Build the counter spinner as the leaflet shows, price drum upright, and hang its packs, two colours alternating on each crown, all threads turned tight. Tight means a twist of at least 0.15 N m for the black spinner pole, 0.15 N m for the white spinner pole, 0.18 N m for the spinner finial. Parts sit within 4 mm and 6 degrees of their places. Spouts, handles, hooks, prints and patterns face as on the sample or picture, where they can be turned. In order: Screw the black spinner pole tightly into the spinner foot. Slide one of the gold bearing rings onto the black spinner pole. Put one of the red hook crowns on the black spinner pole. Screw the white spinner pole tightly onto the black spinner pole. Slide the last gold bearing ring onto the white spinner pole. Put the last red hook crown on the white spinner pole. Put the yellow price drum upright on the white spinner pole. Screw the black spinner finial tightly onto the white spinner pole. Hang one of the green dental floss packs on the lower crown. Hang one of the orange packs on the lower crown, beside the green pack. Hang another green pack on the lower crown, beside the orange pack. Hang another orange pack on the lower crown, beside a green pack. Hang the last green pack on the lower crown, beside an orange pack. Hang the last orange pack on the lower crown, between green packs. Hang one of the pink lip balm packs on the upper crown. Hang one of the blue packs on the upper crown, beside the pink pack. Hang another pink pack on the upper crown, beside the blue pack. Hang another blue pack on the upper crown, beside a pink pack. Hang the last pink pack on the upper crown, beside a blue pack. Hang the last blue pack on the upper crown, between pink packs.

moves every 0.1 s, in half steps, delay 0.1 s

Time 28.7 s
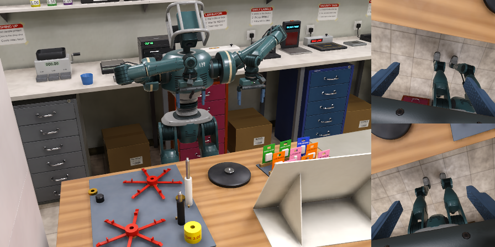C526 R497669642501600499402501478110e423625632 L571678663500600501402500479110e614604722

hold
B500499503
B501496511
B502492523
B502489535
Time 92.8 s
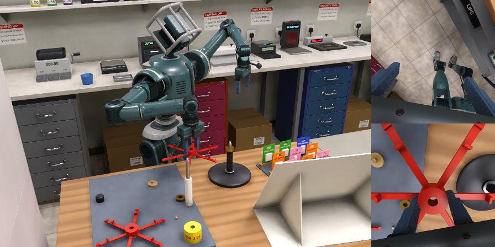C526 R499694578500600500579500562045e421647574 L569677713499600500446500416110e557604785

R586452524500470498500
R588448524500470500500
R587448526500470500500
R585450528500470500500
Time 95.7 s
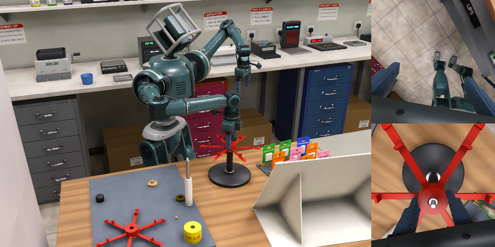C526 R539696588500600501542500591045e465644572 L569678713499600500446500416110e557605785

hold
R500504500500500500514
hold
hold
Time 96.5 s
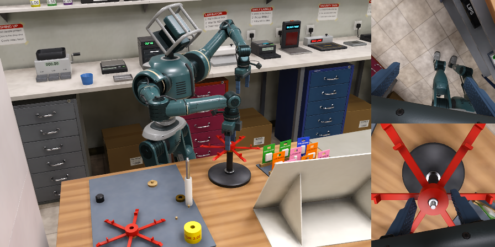C526 R539696588500600500542500591059e465644572 L569678713499600500446500416110e557605785

R490444486500488500500
R477452475500476500495
R468468465500468500500
R465482461500466500494
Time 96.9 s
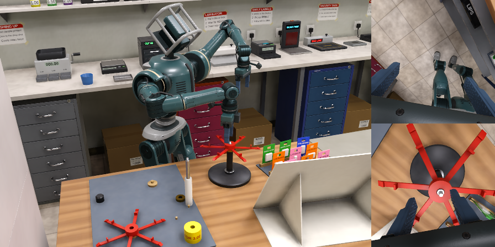C526 R536685585500600500531500595054e463641572 L569678713499600500446500416110e557605785

R463488461500464500500
R463488461500464500497
R463488461500464500500
R465488461500466500497
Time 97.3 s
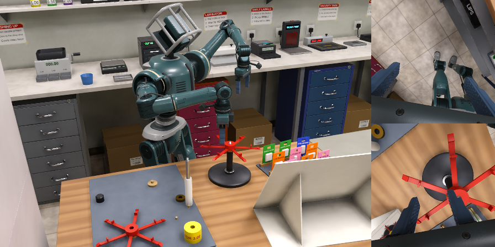C526 R528682576500600500504500600049e454641571 L569678713499600500446500416110e557605785

R465488461500464500500
R465488459502464500497
R465488459502464500500
R465488461500464500497
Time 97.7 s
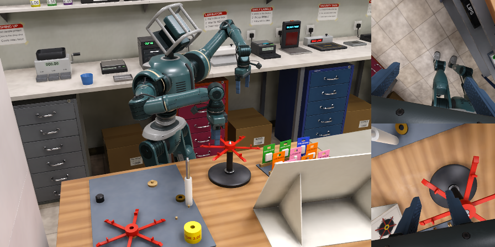C526 R520679567500600501478500598043e447641570 L569678713499600500446500416110e557605785

R463486461500464500500
R463486461500464500497e469492502
R465488461500464500500
R465488461500464500500
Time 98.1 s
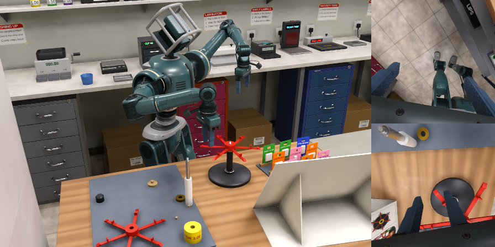C526 R512676559500600500453500588037e441641570 L569678713499600500446500416110e557605785

R463488461500464500500
R465488461500466500496
R463488461500464500500
R463488461500464500500
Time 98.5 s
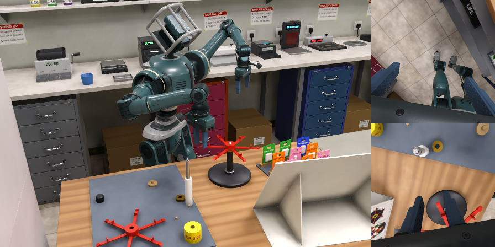C526 R505674550500600500432500573033e436641571 L569678713499600500446500416110e557604785

R465488459500464500500
R465488461500464500500
R465488463500464500500
R467490463500468500500
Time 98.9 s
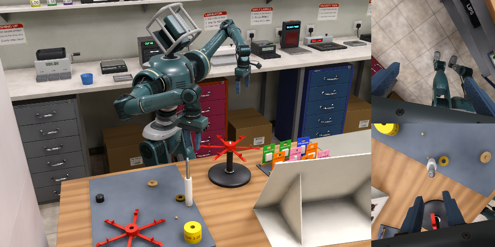C526 R497671542500600501415500552033e432641571 L569678713499600500446500416110e557604785

R477506475500478500500
R488522486498486502500
R495520493
hold
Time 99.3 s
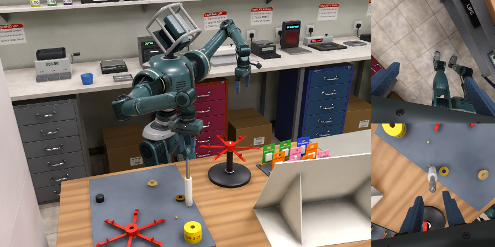C526 R493673537500600500408500538033e430642572 L569678713499600500446500416110e557604785

hold
hold
R500524502
R500548502
R500568500
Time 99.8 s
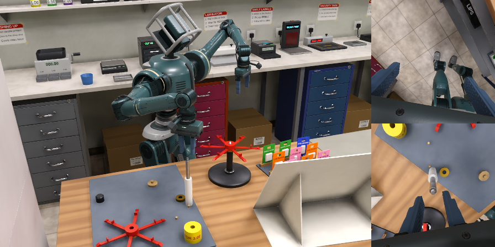C526 R493675537500600500408500539033e429642572 L569678713499600500446500416110e557604785

R500574498
R500576500
R500570500
R500552500
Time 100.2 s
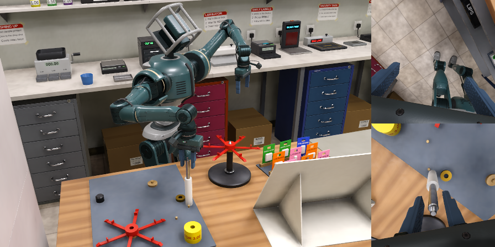C526 R493690537500600500408500539033e427646572 L569678713499600500446500416110e557604785

R500534502
R500516502
hold
hold
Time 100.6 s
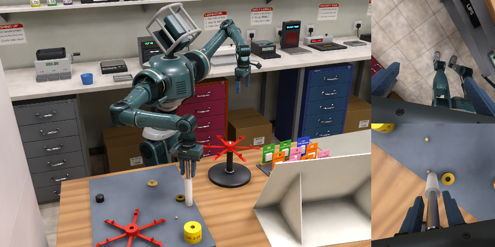C526 R493699537500600500408500539033e426648572 L569678713499600500446500416110e557604785

R498500500500500500468
hold
R500500500
hold
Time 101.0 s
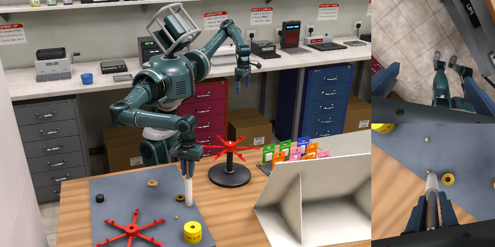C526 R493699537500600500408500539017e426648572 L569678713499600500446500416110e557604785

hold
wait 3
R502476500
R506452503500498500500
R520432517500492498500e514478498
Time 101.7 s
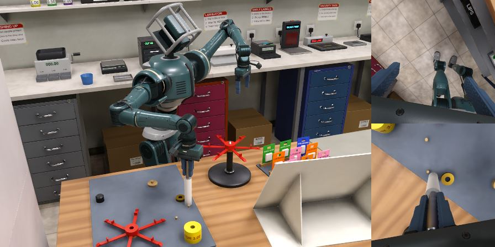C526 R493697537499600500408500539015e426648572 L569678713499600500446500416110e557604785

R534426535500484500500
R542420544500478500500
R544422546500476500500
R546424547502476500500
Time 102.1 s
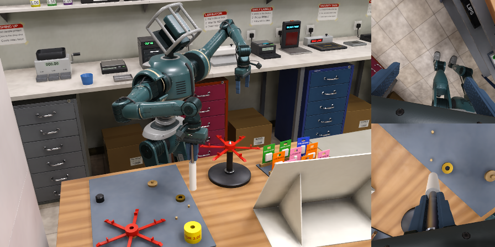C526 R499682543500600500404500529015e431643572 L569678713499600500446500416110e557604785

R546424547502476500500
R548422547500476498500
R548424549500476498500e544454504
R551432553500474500500e543438510
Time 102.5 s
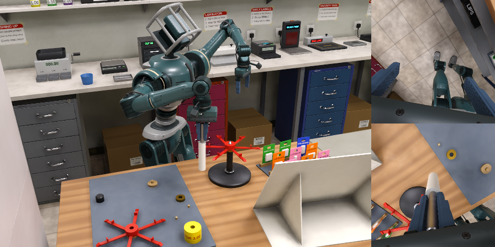C526 R508665553500600500401500511015e440638571 L569678713499600500446500416110e557604785

R555440558500470500500e542432516
R560450563500468500500e548434521
R562456565500468500500e549436525
R565458567500468498500e553442527
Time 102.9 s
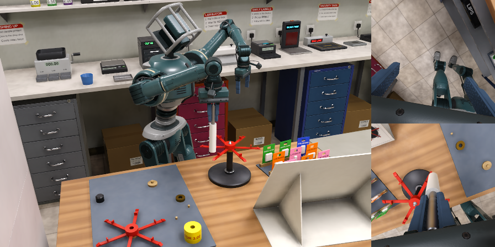C526 R520652566500600500401500489015e450624574 L569678713499600500446500416110e557604785

R564458565500468498500e556450530
R562460565500468500500e560458532
R558466560500470500500e556468532
R540488544500478500500
